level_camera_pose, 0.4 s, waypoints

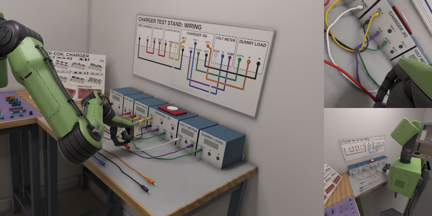R -92 497 1007, 27 95 -17, 73 -8 68, 0, tips 17 36 106, 20 51 107, 7 44 67, -10 41 59. Base. Camera 536, 3 31 95, 99 -11 0
R477624502527595483573492568000t500500500i500500500m500500500r500500500 B500500500

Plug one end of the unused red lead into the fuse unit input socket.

R477624502527595483573491568000t501503499i500496498m500501498r500502499
